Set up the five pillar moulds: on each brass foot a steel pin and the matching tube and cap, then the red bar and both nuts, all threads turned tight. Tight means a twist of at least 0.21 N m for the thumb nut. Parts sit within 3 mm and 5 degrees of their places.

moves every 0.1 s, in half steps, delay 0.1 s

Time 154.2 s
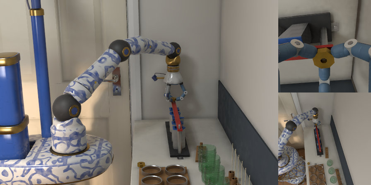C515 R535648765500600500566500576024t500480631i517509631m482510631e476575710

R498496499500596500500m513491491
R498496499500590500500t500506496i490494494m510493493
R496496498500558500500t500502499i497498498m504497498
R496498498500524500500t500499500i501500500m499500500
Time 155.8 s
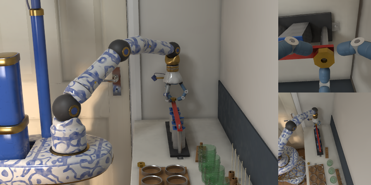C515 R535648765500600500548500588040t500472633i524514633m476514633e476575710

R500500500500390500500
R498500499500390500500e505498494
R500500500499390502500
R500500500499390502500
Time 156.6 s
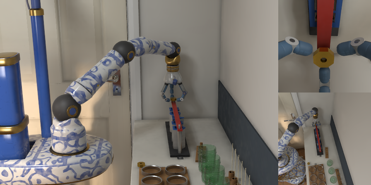C515 R534648765499600500407499536040t500472633i524514633m476514633e481576705

R500500500500390500500t500511500i491495500m509495500
R498500499500408500500t500502499i497498499m503498499
R498500499500450500500t500499500i499499500m501499500
Rt500499499i497498499m503499499
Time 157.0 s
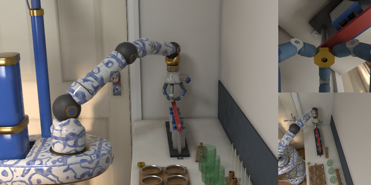C515 R535648764500600499406500465029t500477633i519511633m481511632e483577702

R500498500t500506497i491495495m509495495
Rt500510494i486492491m514492491
R500500500500518500500t500507496i489494493m510494494
R500498500500560500500
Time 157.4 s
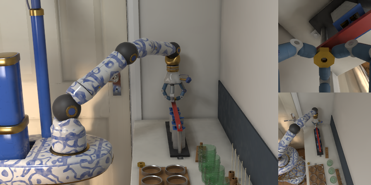C515 R535648764500600499406500465025t500478631i517510632m483510631e483577702

R500498500500596500500
R500498500500608500500t500507496i488494493m511493493
R500498500500610500500t500508496i487493492m512492492
R500498500500610500500t500509495i486493491m513492491
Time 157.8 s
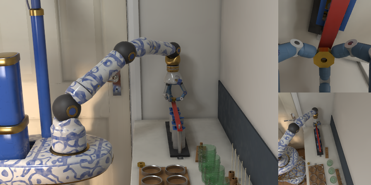C515 R534648765499600500406499534024t500479631i517509632m483510631e481576704

R500498500499610497500
R500498500498610499500
R500498500500608500500
R498498499500610500500
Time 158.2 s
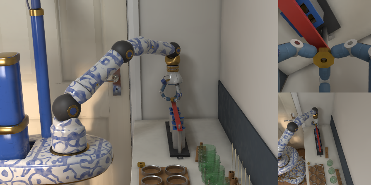C515 R535648765499600499463500593024t500479631i517509632m483510631e479576707

R499498497500610500500
R498498499500608500500
R498496499501608498500
R498498499501610498500
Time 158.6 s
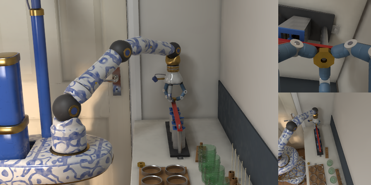C515 R535648765499600500544501590024t500479631i517509631m483510631e477575709

R498498499500610500500e484500517
R496498498500610500500
R496498498500594500500t500505497i491496495m508494495
R496496498500554500500t500501499i498499499m502499499
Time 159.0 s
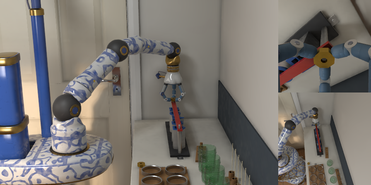C515 R535648765500600500596500528024t500479631i517509632m483510632e474575712

R497498501500520500500t500499500i501500500m499500500
R497498501t500498500m499500500
R498498499500500500500t500497500i501500499m499500499
Rt500497500i502501499m499500499
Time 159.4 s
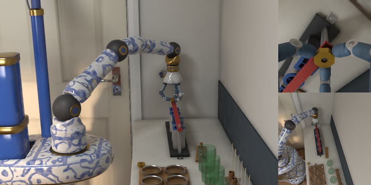C515 R535648765500600500599500511028t500477632i519510632m481512633e473575713

R498500499t500496500i505503499m495502499
Ri505504500m494502500
R500500500500470500500t500498501i503503501
R500500500500424500500t500499501m498501501
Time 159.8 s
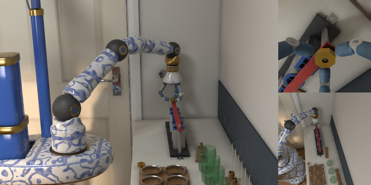C515 R534648765500600500599500515038t500473632i523513632m476514632e473575713

R501500498500398500500
R501500498500390500500
R500500500499388502500
R500498500499390502500
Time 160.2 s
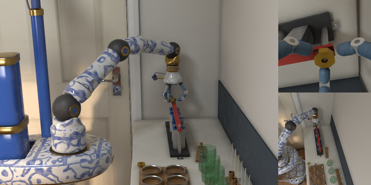C515 R535648765500600500561500579040t500472632i524514632m475514633e475575710

R500500500500390500500
R501500498500388500500
R500500500500388500500
R500500500500390500500
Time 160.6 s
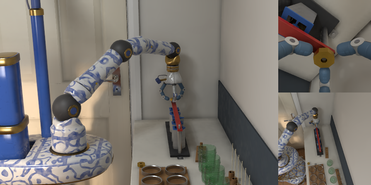C515 R535648765500600500480500598040t500472633i524514632m475514633e478575708

R499498497500390500500
R501498498499390502500
R500500500499390502500
R499500502500390500500t500501500
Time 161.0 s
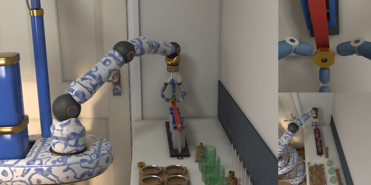C515 R535648765499600499413500550040t500472633i524514632m475514633e481576705

R498500499500390500500t500506500i495497500m505497500
R501500498502390501500i491495500m510494500
R500500500502418501500i494496500
R500498500500466500500t500498500i496497500m505497500
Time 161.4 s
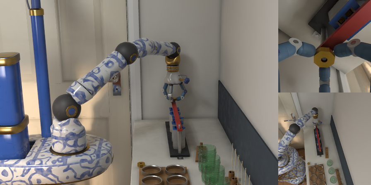C515 R535648764499600500404499471028t500477633i519511633m481511633e483577702

Rt500500499i497498498m503499498
R501500498500500500500t500505496i491495494m509497494
Rt500507496i489494492m510495492
R500498500500530500500t500504498i493496495m507497495
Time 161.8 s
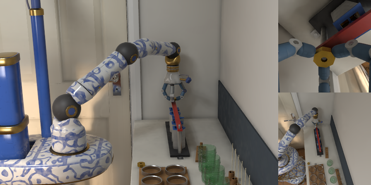C515 R534648765499600499407499463025t500478631i517510632m482509632e484577702

R500498500500574500500t500504498i492495495m509496495
R500498500500600500500t500505498i490495494m510496494
R501498498500608500500t500506497i488494493m511495493
R501498498501610498500t500508496i487493492m513494492
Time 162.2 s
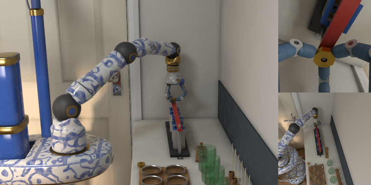C515 R534648765499600500402499520025t500478631i517510632m483509632e482576703

R501498498498610499500t500509495i486492490m514493490e480496515
R498496499500610500500
R498496499500610500500t500508496i486492491
R498496499500610500500
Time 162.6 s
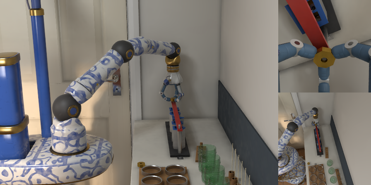C515 R535648765500600500450500586024t500479631i517510632m483509632e479575706

R498498499500610500500
R498496499500608500500
R498496499500610500500
R496498498501610498500
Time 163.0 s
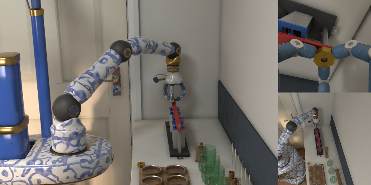C515 R535648765499600500531501595024t500479631i517510632m483508632e477575709

R496498498501610498500
R497496501500610500500
R497496501500610500500t500507496i487492491m514494491
R496498500500584500500t500504498i493496496m507497496
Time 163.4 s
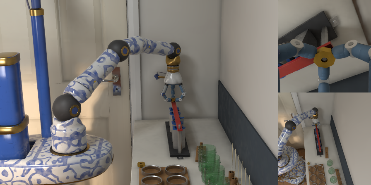C515 R535648764499600500592501540024t500479631i517510632m483509632e474575711

R497498501500542500500t500500499i499500500m501500500
R497498501500512500500t500499500i501500500m499500500
R497498501t500498500i501500500
R497498501498500499500t500498500i501501499m499500499
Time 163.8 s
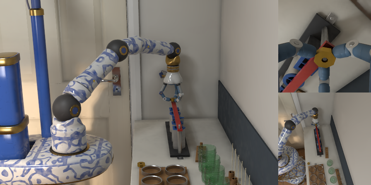C515 R535648764499600500599501512028t500478631i518511633m481510633e473575712

Rt500497500i502501499m498501499
R500500500500500500500t500496501i506503500m495503499
R501500498500492500500t500496501m495504500
R501500498500452500500i504501501m497503500
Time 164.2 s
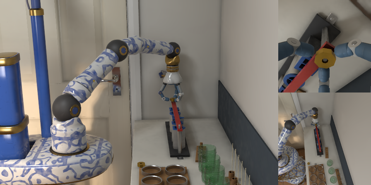C515 R534648765500600500599500512036t500474632i522513632m477512632e473575713

R500500500500410500500m499501500
R500498500500394500500
R500498500500392500500
R500500500499390502500
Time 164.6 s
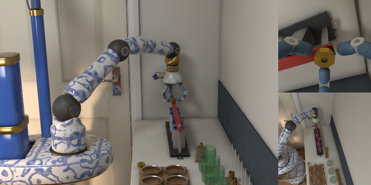C515 R535648765500600500571500571040t500472632i524514633m475514632e475575711

R501500498499390502500
R501500498499388502500
R498500499500390500500m501500500
R500500500502390501500
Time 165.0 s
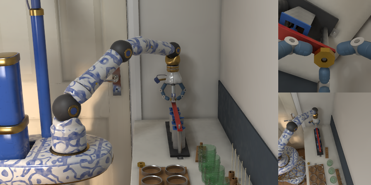C515 R535648764500600499493501600040t500472632i524514633m475514632e478575708

R500498500500390500500e508502493
R500500500500390500500
R498500499499388502500
R501500498499388502500
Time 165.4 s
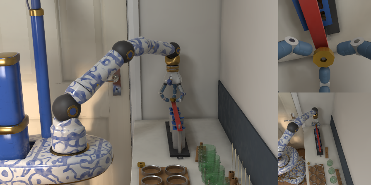C515 R534648765500600500420500561040t500472632i524514633m476514632e480576705

R500500500500390500500t500503500i497499500m502499500
R500500500500392500500t500508500i492496500m507496500
R500498500502398501500t500501500i498499499m501499500
R500500500502436501500t500504498i494497496m506497497
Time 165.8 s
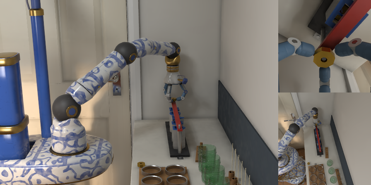C515 R535648765500600499402499481031t500477632i520512633m479512632e482577703

R500500500500478500500t500508496i489494493m511494494
Rt500511494i486492491m514492491
R500498500
R500498500500508500500t500508496m511493493
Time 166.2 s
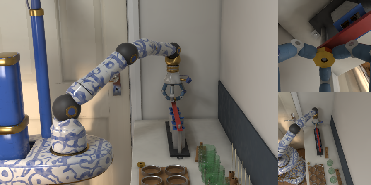C515 R535648765500600499407499463024t500480631i517510630m483511630e483577702

R500498500500548500500i489493493
R500498500500588500500
R500498500500606500500
R500498500500610500500
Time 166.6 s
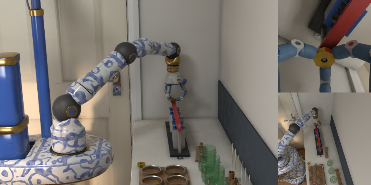C515 R535648765499600500400499508024t500480631i517510630m483511630e482577703

R500498500500610500500
R498498499498610499500
R498498499500610500500
R498498499501610498500
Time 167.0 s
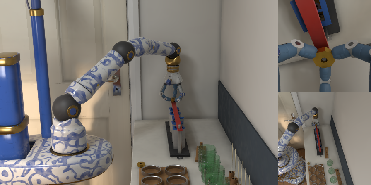C515 R535648765499600499439500580024t500479631i517510630m483511630e480576706

R498498499500610500500
R498498499500608500500
R498498499500608500500
R498498499500608500500e484498517
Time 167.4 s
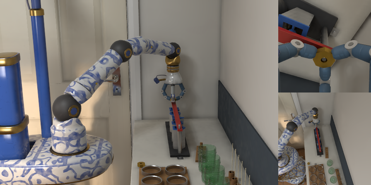C515 R535648765500600500519500598024t500479631i516510630m483511631e477575708

R498498499500610500500
R498498499500610500500
R498498499500610500500
R496498498498602499500t500506497i492494495m508494495
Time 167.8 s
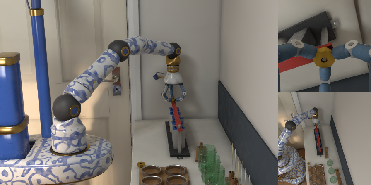C515 R535648765499600500586501551024t500480631i517510630m483511631e475575711

R496496500500566500500t500502499i497498499m503498499
R497498501501528498500t500499500i499500500m499500500
Rt500498500i501500500
Ri501501499m499500499
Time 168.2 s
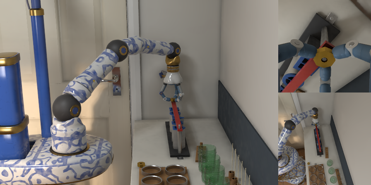C515 R535648765500600500599500511027t500478632i517511631m482512632e473575713

Rt500498500i502501499m499500499
R498498499t500495500i504502500m497501500
Rt500495501i505502501m495502501
Rm495502501
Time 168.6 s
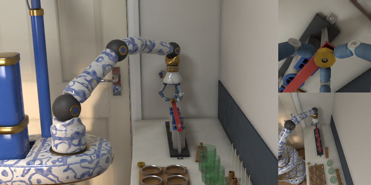C515 R535648765500600500599500512033t500475631i520513631m479513632e473575713

R500500500500498500500m497501501
R500500500499462502500i502500501
R501500498499418502500i501500501
R501500498500394500500
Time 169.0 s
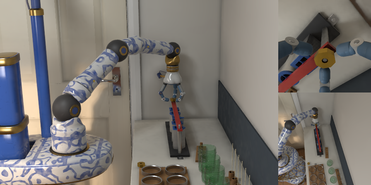C515 R535648765499600499595501532040t500472632i524514632m475514633e473575712

R500498500500390500500
R500500500500390500500
R501500498500390500500
R498498499499390502500
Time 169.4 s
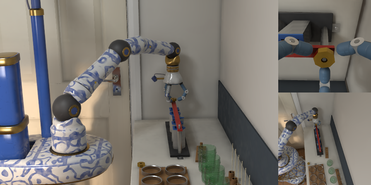C515 R535648765500600500539500592040t500472632i524514632m475514633e476575710

R500500500499390502500
R500502500500388500500
R500500500502390501500
R500498500499390502500
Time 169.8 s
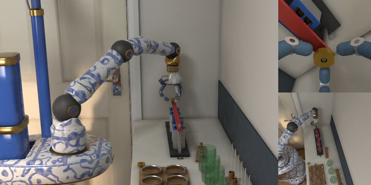C515 R534648765500600500456500590040t500472632i524514632m475514633e478575707

R500500500500390500500
R500500500502390501500
R501498498500388500500t500502500i499499500m501499500
R500500500500388500500t500507500i494497500m506496500
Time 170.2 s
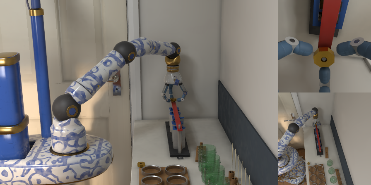C515 R535648765499600500404499527040t500472632i524514632m475514633e481576704

R498500499500394500500t500508500i493496500m508495500
R500500500500428500500t500502499i496498498m504498498
R500500500500472500500t500504497i493496495m507496495
Rt500508494i488493491m511494491
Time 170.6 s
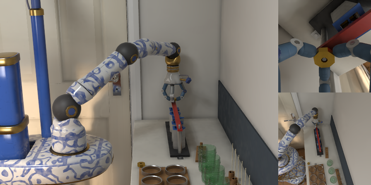C515 R535648765500600499407500463028t500478632i519511632m481511632e484577702

Rm511494493
Rt500507496i491494494m508495495
Rt500506497i491494494
R500496500500518500500t500507497i490494494m509495495
R500496500500560500500
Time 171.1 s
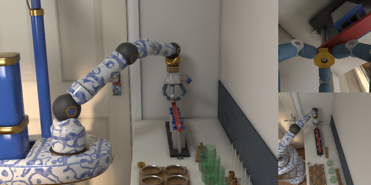C515 R535648764500600500406500465025t500479631i518510631m483510630e484577702

R499496502500596500500t500507496i489494493m509494494
R498496499500608500500t500508495i488493492e484494517
R498496499500610500500m509493494
R500496500500610500500
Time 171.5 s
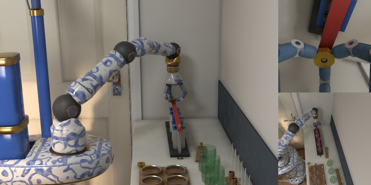C515 R535648764499600500406500534024t500480631i518510631m483510631e481576704

R500496500500610500500
R500496500498610499500
R500496500498610499500
R500496500500610500500
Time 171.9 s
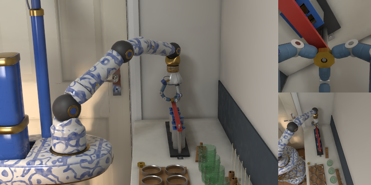C515 R535648765499600499463500593024t500480631i518510631m483510631e479576707

R498496499501608498500
R498496499501608498500
R498496499500610500500
R498496499500610500500
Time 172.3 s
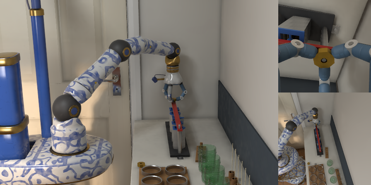C515 R535648765500600500544500590024t500480631i517510631m482510631e476575709

R498496499500610500500
R498496499500610500500
R498496499500594500500t500505497i493496496m506496496
R498496499500554500500t500501500i499499500m501499500
